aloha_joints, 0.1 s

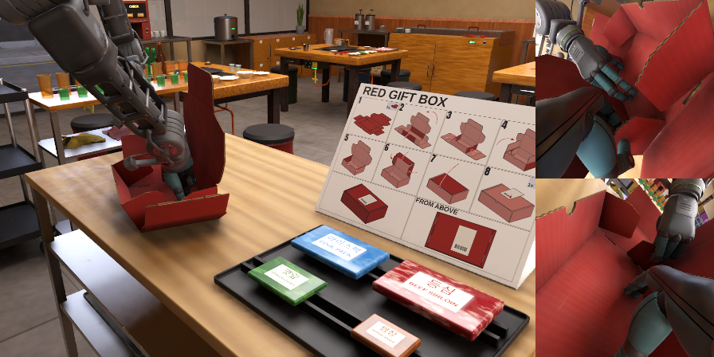R joints -22 74 -42 112 102 -15 -104, 210 -283 834, 23 2 -97, 1 100 2, 96, tips 15 -13 122, 24 106 124, 6 106 125, -10 41 66. L joints 11 18 -89 104 -25 -53 9, 219 -125 866, 51 6 -86, -14 99 -1, 0, tips 17 -36 106, 20 -50 107, 6 -45 63, -10 -43 56. Torso joints 531. Base. Camera 156 -1242 1262, 23 90 -37, 97 -25 -1
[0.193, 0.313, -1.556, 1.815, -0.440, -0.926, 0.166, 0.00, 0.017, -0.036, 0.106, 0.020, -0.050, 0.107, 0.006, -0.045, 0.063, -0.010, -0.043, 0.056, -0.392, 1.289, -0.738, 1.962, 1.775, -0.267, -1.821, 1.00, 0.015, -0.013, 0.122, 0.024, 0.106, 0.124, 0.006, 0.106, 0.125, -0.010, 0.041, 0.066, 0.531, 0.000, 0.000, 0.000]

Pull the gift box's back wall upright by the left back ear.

[0.193, 0.320, -1.555, 1.808, -0.442, -0.922, 0.168, 0.00, 0.023, -0.056, 0.094, 0.023, -0.034, 0.095, 0.006, -0.045, 0.062, -0.010, -0.043, 0.056, -0.382, 1.259, -0.752, 1.930, 1.746, -0.268, -1.818, 0.93, 0.018, -0.009, 0.122, 0.026, 0.092, 0.128, 0.006, 0.106, 0.125, -0.010, 0.041, 0.066, 0.529, 0.000, 0.000, 0.000]
